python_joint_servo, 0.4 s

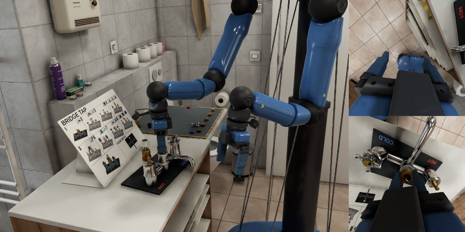R joints -18 31 72 0 -103 -143, 591 -53 1019, 0 0 -100, 34 94 0, 35. L joints 0 1 117 0 -106 0, 464 215 1033, 20 0 -98, 0 -100 0, 94. Torso joints 836. Base. Camera 1003 980 1564, -39 -85 -36, -90 44 -7
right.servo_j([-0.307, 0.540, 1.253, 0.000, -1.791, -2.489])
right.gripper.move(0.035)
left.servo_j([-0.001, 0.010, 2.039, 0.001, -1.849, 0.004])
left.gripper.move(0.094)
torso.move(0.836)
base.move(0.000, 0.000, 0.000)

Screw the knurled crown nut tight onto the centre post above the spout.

right.servo_j([-0.307, 0.540, 1.230, 0.000, -1.768, -2.455])
right.gripper.move(0.024)
left.servo_j([0.000, 0.011, 2.037, 0.001, -1.848, 0.004])
